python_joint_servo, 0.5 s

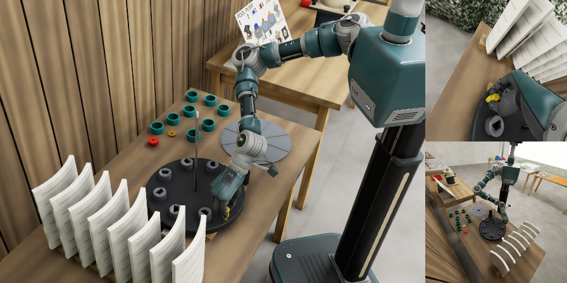R joints 59 31 -98 104 24 -52 62, 473 41 782, 0 0 -100, 84 55 0, 11, tips 15 31 124, 24 57 126, 6 59 125, -10 43 56, -22 42 51. Torso joints 732. Base. Camera 754 883 1801, -20 -74 -64, -97 22 4
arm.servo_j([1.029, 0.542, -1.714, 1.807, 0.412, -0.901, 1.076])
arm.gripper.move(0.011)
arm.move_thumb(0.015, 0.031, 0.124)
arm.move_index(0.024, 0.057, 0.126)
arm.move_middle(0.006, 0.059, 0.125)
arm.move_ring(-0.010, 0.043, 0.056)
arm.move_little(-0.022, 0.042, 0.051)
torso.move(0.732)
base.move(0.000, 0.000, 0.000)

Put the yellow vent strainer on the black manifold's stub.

arm.servo_j([1.015, 0.534, -1.729, 1.774, 0.384, -0.866, 1.096])
arm.gripper.move(0.000)
arm.move_thumb(0.017, 0.043, 0.121)
arm.move_index(0.023, 0.051, 0.124)
arm.move_middle(0.006, 0.055, 0.124)
arm.move_ring(-0.010, 0.044, 0.056)
arm.move_little(-0.021, 0.041, 0.051)
